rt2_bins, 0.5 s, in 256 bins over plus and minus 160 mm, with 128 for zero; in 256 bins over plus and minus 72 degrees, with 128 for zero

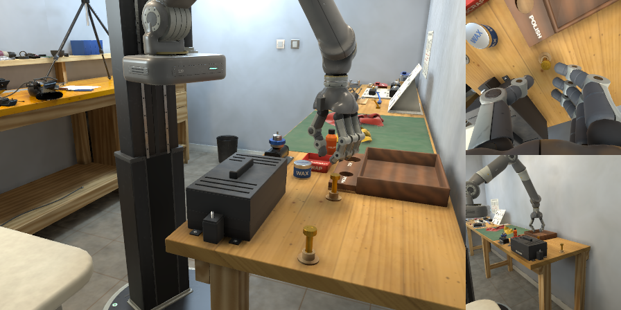R 563 171 141, 3 0 -100, 100 -9 3, 36, tips 0 -31 176, 30 29 178, 0 29 178, -30 29 178. Base. Camera 1079 -689 440, -69 66 -30, 69 72 0

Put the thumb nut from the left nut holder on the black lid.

0 133 137 100 127 128 142 194 128 128 128 128 128 128 128 128 128 128 128 128 128 128 128
